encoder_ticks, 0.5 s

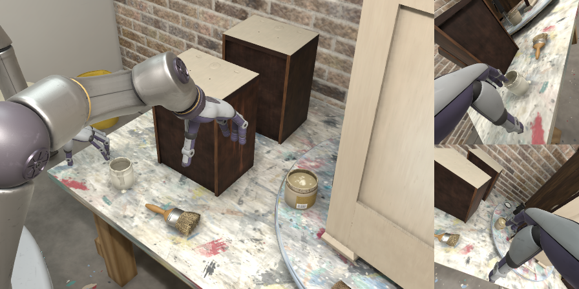R joints -35 22 106 -48 34 48, 516 -25 445, 0 0 -100, 95 30 0, 106, tips 16 -12 136, 28 115 137, 6 116 138, -18 116 134. L joints 54 30 141 -53 -38 -24, 332 467 111, 13 3 -99, -95 28 -12, 99, tips 17 7 137, 28 -108 138, 5 -109 138, -17 -109 134. Camera 193 -695 1048, 35 70 -63, 89 -45 0
1645,2303,3257,1506,2438,2592,106,16,-12,136,28,115,137,6,116,138,-18,116,134,2661,2391,3650,1445,1621,1777,99,17,7,137,28,-108,138,5,-109,138,-17,-109,134

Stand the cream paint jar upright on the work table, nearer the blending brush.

1644,2303,3258,1505,2438,2594,106,16,-12,136,28,115,137,5,116,138,-18,116,134,2748,2364,3682,1356,1608,1783,99,17,7,137,28,-108,138,5,-110,138,-17,-110,134
